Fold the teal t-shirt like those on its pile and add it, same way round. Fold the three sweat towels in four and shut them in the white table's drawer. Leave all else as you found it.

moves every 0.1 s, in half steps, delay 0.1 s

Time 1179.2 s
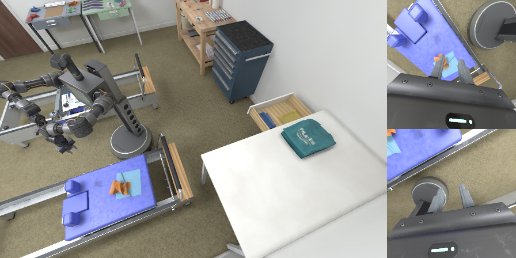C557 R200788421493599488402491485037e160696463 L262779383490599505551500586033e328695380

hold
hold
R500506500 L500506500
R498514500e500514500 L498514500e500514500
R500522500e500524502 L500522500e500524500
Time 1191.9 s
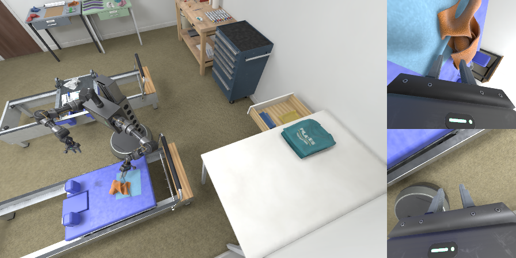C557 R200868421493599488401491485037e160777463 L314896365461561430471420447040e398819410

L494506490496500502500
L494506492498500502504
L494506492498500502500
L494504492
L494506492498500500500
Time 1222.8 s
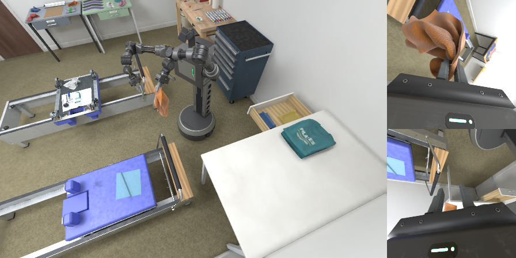C557 R372773532545582465556505583037e343717620 L427723478457571444456429445013e509655494

B500500586
B500500588
B500500590
B500500591
B500499589
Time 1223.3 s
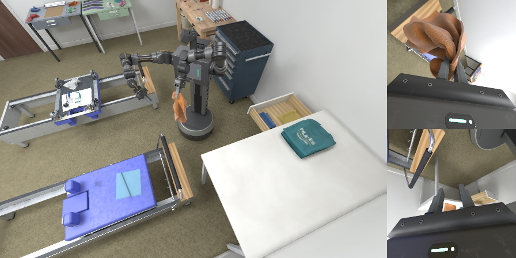C557 R398773496554582480528505596037e344717570 L467723462476571434475429434013e541655502

B500499589
B501499590
B501499588
L502500500 B500499587
B500499584
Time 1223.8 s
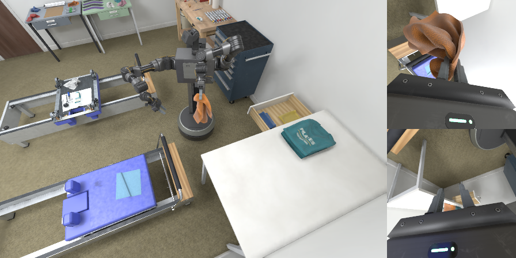C557 R436773469557582499496505600037e360717522 L511723458498571429498429429013e569655520

B500499583
B500499579
B500499577
B501499574
B501499571
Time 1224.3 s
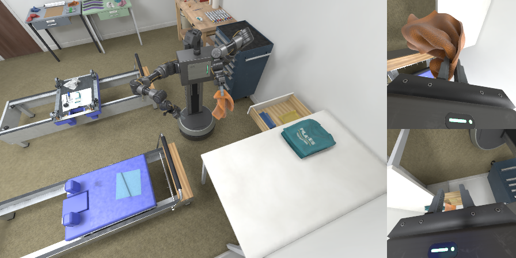C557 R476773456555582516466505594037e388717485 L551723468519571432519429432013e588655544

B500499566
B500499563
L498498502 B500499558
B501499553
R498500500 B501499548
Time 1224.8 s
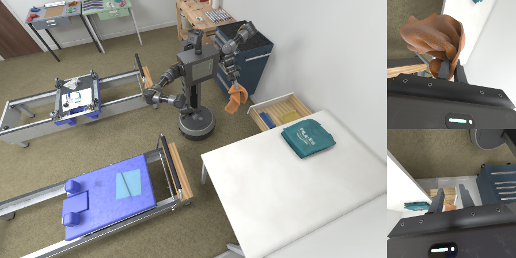C557 R510773455550582528445505583037e418717461 L580723485535571439534429438012e598655567

B501499543
B500499538
L498498500 B500499532
R498498500 B500499525
B501499519
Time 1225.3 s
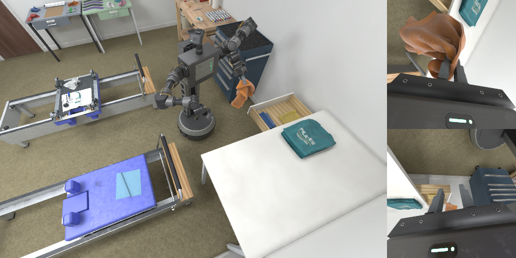C557 R531773458545582535433505574037e439717451 L596723498544571445543429444012e601655582

B501499514
R498502498 L498500498 B500499509
R498500500 B501499503
B506499498
B513499495
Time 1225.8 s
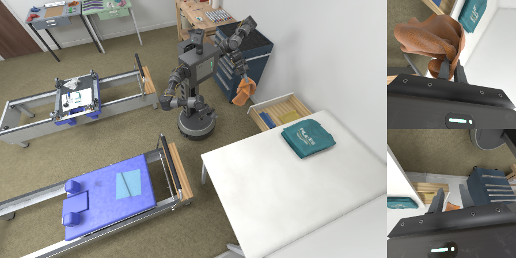C557 R537773459543582537430505571037e445717448 L600723502546571447546429446012e601655586

B520499497
B528499497
B536500499
B543500498
B548500495
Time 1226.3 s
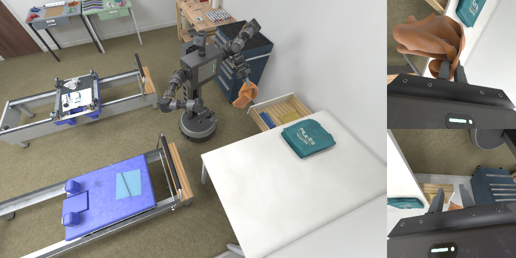C557 R538773448545582535433505574037e446717441 L603723489544571444543429444012e608655572

B554500491
B559500490
B563500487
B567500485
B571501483
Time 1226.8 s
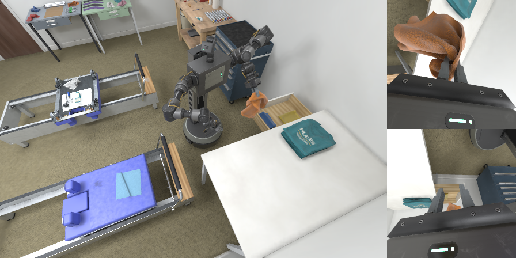C557 R547773424547582533437505578037e455717422 L615723460541571442540429442012e624655544

L500500498500502500500 B574501481
B574500478
B575500475
B575500476
R498500500 B572500476
